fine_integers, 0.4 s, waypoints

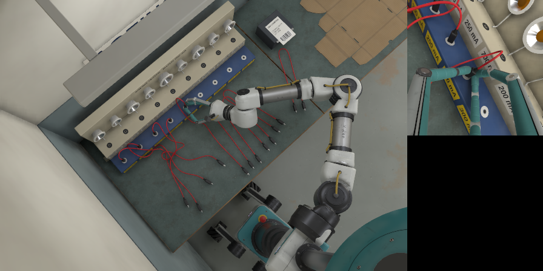R 696 -184 70, 80 30 -52, 46 -86 22, 4, tips 0 -15 196, 0 4 198, -5 3 200. Base. Camera 381 68 1525, 12 -13 -98, -76 -64 0
69608,-18442,7029,-25749,-8159,-15085,402,0,-1469,19622,11,448,19836,-525,304,20025,0,0,0

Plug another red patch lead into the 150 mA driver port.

69689,-18492,5421,-25906,-8220,-14890,8046,0,2525,17690,-4924,-2819,15760,4985,-2930,15621,1,0,0
